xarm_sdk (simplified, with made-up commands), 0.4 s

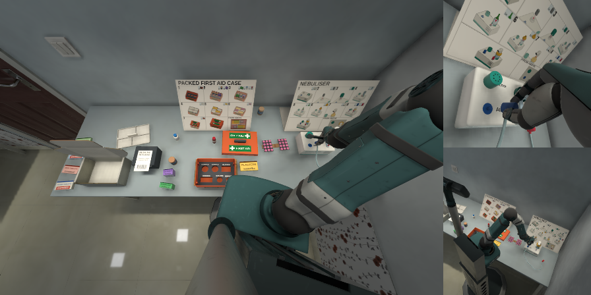R 463 -193 138, -4 -13 -99, 96 -29 0, 4, tips 17 34 124, 16 59 125, 7 45 63. Base. Camera -3 190 822, 38 12 -92, 29 -96 0
arm.set_servo_cartesian([463.0, -193.3, 137.9, -180.0, 7.6, 73.3])
arm.set_gripper_position(31)
arm.move_thumb(17.5, 33.6, 124.0)
arm.move_index(16.1, 59.4, 125.0)
arm.move_middle(6.7, 44.8, 62.6)
base.move(0.0, 0.0, 0.0)

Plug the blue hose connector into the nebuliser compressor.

arm.set_servo_cartesian([466.2, -183.2, 115.1, -180.0, 7.6, 74.4])
arm.set_gripper_position(0)
arm.move_thumb(19.6, 59.5, 113.0)
arm.move_index(20.6, 33.6, 113.0)
arm.move_middle(6.7, 44.8, 62.5)
